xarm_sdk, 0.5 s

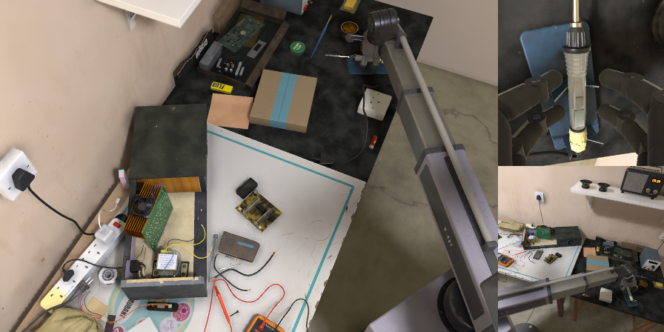R 862 -379 770, 29 -23 -93, 73 -58 37, 32, tips 19 -24 147, 18 24 146, -18 24 147, -18 -24 147. Camera 24 587 2032, 46 -27 -85, -53 -85 -2
arm.set_servo_cartesian([861.6, -379.1, 769.9, 158.2, 0.1, 51.4])
arm.set_gripper_position(216)
arm.move_thumb(18.5, -23.8, 146.6)
arm.move_index(18.4, 24.3, 146.4)
arm.move_middle(-18.4, 24.1, 146.9)
arm.move_ring(-18.4, -23.9, 146.6)

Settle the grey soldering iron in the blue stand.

arm.set_servo_cartesian([861.6, -379.1, 759.5, 157.7, 0.1, 51.4])
arm.set_gripper_position(211)
arm.move_thumb(18.5, -22.8, 146.6)
arm.move_index(18.4, 23.4, 146.4)
arm.move_middle(-18.4, 22.7, 146.8)
arm.move_ring(-18.4, -22.9, 146.6)
